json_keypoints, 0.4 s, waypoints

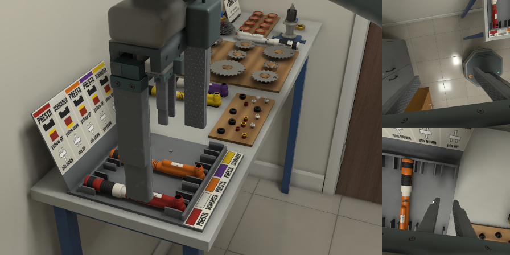R 624 -49 933, 0 1 -100, 3 -100 -1, 31. L 360 500 1252, 0 0 -100, 0 -100 0, 128. Base. Camera 180 886 1542, 32 -79 -53, -92 -38 1
{"right": {"points": [623.9, -49.3, 1053.4, 623.7, -23.0, 933.5, 624.9, -74.3, 933.2]}, "left": {"points": [360.1, 500.1, 1372.2, 359.9, 425.7, 1252.4, 359.9, 573.7, 1252.0]}, "base": [0.0, 0.0, 0.000]}

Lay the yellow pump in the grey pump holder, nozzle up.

{"right": {"points": [655.3, -219.3, 1052.4, 654.1, -193.7, 932.4, 656.2, -245.0, 932.4]}, "left": {"points": [359.9, 499.9, 1372.2, 359.8, 425.8, 1252.3, 359.8, 573.8, 1252.1]}}
